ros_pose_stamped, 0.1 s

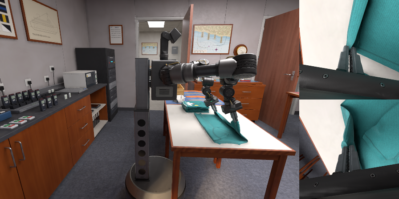R 513 -252 111, 40 -2 -92, -92 4 -40, 4. L 532 103 49, 48 -2 -88, -88 4 -48, 4. Base. Camera -44 -1188 509, -1 96 -27, 100 1 0
right_pose: {position: {x: 0.5127, y: -0.2516, z: 0.1109}, orientation: {x: -0.678, y: 0.706, z: -0.146, w: 0.140}}
right_gripper: {position: 0.0036}
left_pose: {position: {x: 0.5316, y: 0.1025, z: 0.0494}, orientation: {x: -0.670, y: 0.699, z: -0.180, w: 0.171}}
left_gripper: {position: 0.0045}
base: {forward: 0.0000, left: 0.0000, turn_left: 0.000}

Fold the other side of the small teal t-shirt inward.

right_pose: {position: {x: 0.4900, y: -0.2505, z: 0.1025}, orientation: {x: -0.674, y: 0.702, z: -0.165, w: 0.158}}
right_gripper: {position: 0.0052}
left_pose: {position: {x: 0.5229, y: 0.1033, z: 0.0468}, orientation: {x: -0.663, y: 0.692, z: -0.208, w: 0.198}}
left_gripper: {position: 0.0061}
base: {forward: 0.0002, left: 0.0000, turn_left: 0.000}
